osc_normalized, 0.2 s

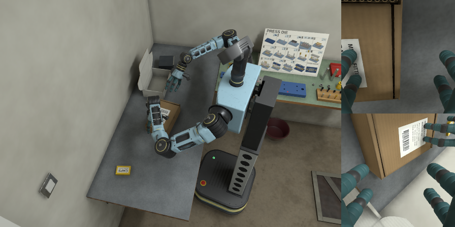R 478 -108 173, 19 68 -71, 2 72 69, 70, tips 18 -43 131, 19 43 131, -19 43 131, -19 -43 131. L 471 152 93, 3 10 -99, -5 99 10, 100, tips 19 58 131, 19 -58 131, -19 -58 131, -19 57 131. Base. Camera -102 936 1462, 30 -53 -79, -90 -43 -6

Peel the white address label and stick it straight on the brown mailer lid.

[-0.002, 0.001, 0.001, 0.000, 0.000, 0.000, -0.26, 0.000, 0.000, 0.000, 0.000, 0.000, 0.000, 0.000, 0.000, 0.000, 0.000, 0.000, 0.000, -0.003, 0.001, 0.040, 0.000, 0.000, 0.000, -0.79, 0.000, 0.000, 0.000, 0.000, 0.000, 0.000, 0.000, 0.000, 0.000, 0.000, 0.000, 0.000, 0.000, 0.000, 0.000]
